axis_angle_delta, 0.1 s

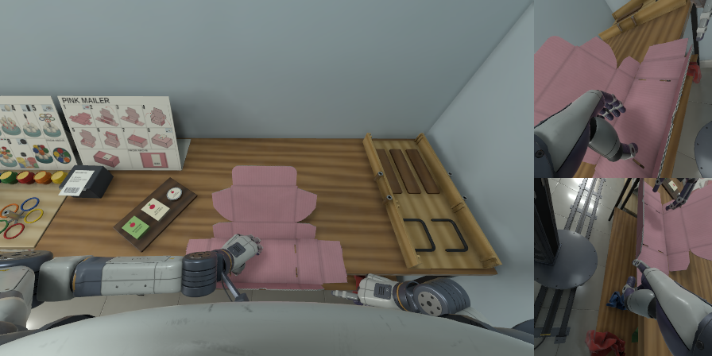R 184 -290 823, -10 -23 -97, 40 88 -25, 0, tips 26 83 87, 27 144 96, 6 40 64, -10 37 59, -21 38 54. L 294 57 862, 2 0 -100, -75 66 -2, 59, tips 15 -10 124, 21 -84 125, 4 -84 125, -12 -83 122, -27 -86 110. Base. Head 0 54. Camera 123 0 1525, 58 0 -81, 0 -100 0

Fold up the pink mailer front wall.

right position: 2.8 -0.2 -0.1; rotation: -0.20 0.00 0.98 2.5; thumb: 0.1 0.0 0.0; index: 0.0 0.0 0.0; middle: 0.0 0.0 0.1; ring: -0.1 0.1 0.0; little: 0.0 0.0 0.0
left position: -0.6 0.0 0.6; rotation: 0.00 -0.11 0.99 9.1; gripper: 5.9; thumb: 0.0 0.0 0.0; index: 0.0 0.0 0.0; middle: 0.0 -0.1 0.0; ring: 0.0 0.0 0.0
base: 0.0 0.0 0.0
head: -0.2 0.0
